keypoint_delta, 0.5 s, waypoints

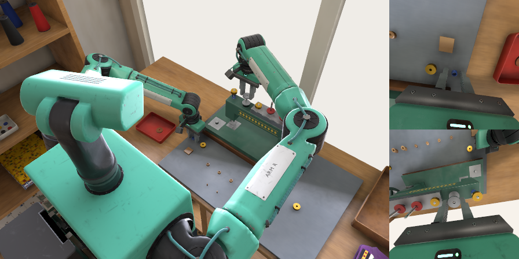R 147 791 836, 0 100 0, -74 0 67, 31. L -72 1040 836, -1 100 0, -74 -1 67, 30. Base. Camera 1068, -5 76 65, 100 6 0

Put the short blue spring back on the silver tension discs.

R500500500477500521522500480 L500500500515501486484501514 B500500500
